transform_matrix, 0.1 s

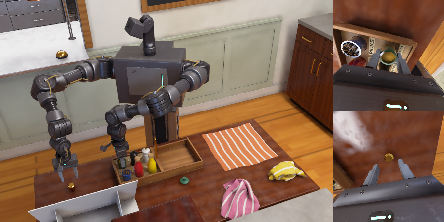R 584 -300 92, 0 0 -100, 49 -87 0, 54. L 420 -92 64, 0 0 -100, -87 -50 0, 43. Base. Camera 1634 423 1272, -80 -18 -57, -19 98 -4
right matrix: 0.871 0.492 -0.002 0.584 0.492 -0.871 -0.003 -0.300 -0.003 0.002 -1.000 0.092; gripper: 0.054
left matrix: 0.500 -0.866 -0.002 0.420 -0.866 -0.500 0.002 -0.092 -0.003 0.001 -1.000 0.064; gripper: 0.043
base: 0.000 0.000 0.000

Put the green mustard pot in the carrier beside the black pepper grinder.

right matrix: 0.870 0.492 -0.002 0.584 0.492 -0.870 -0.003 -0.300 -0.003 0.002 -1.000 0.092
left matrix: 0.500 -0.866 -0.001 0.419 -0.866 -0.500 0.002 -0.092 -0.002 0.000 -1.000 0.059; gripper: 0.040
